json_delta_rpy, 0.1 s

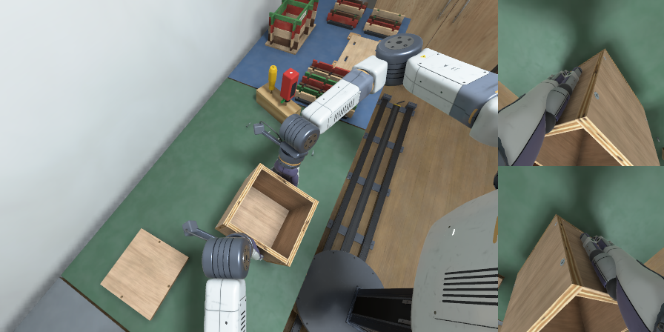R 462 -33 142, 2 88 -47, -2 -47 -88, 30, tips 56 104 74, 27 144 96, 4 155 99, -17 146 97, -40 123 85. L 464 33 144, 1 -88 -47, 2 -47 88, 30, tips 56 -104 74, 26 -144 96, 5 -155 99, -17 -145 96, -40 -123 85. Base. Camera 376 175 773, 26 -40 -88, -87 -49 -3

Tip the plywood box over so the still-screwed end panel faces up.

{"right": {"position": {"x": -2.4, "y": 0.2, "z": 5.0}, "rotation": {"roll": -0.2, "pitch": -4.2, "yaw": 0.2}, "grip": 0.32, "middle": {"middle_x": 0.0, "middle_y": -0.5, "middle_z": 1.4}}, "left": {"position": {"x": -2.6, "y": -0.2, "z": 4.8}, "rotation": {"roll": 0.0, "pitch": -4.2, "yaw": 0.1}, "middle": {"middle_x": 0.0, "middle_y": 1.0, "middle_z": 1.2}, "little": {"little_x": -0.1, "little_y": 1.0, "little_z": 0.8}}}
